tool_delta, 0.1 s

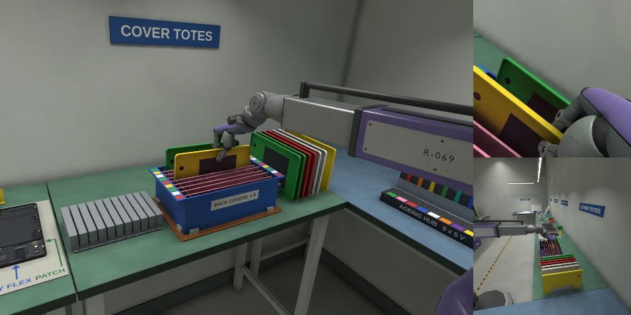R -21 384 923, -17 98 -6, -62 -6 78, 0, tips 18 42 121, 22 54 121, 6 52 121, -8 29 64, -17 31 56. Base. Camera 539, 3 38 92, 100 -9 0

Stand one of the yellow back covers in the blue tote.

R499499507t500514494i499495498m500496498r500500500l501499502 B500500500
